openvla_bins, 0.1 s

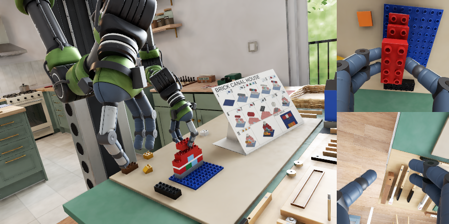R -58 62 404, 17 95 25, 41 -30 86, 45, tips 0 -32 145, 12 30 146, -12 31 146. L 60 108 878, 14 95 28, 69 11 -72, 26, tips 0 22 144, 12 -21 146, -12 -21 146. Base. Camera 467, -17 -95 -25

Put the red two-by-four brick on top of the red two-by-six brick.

128 128 128 128 128 128 92 128 128 128 128 128 128 128 128 128 128 129 129 126 129 127 22 128 128 128 128 128 128 128 128 128 128 128 128
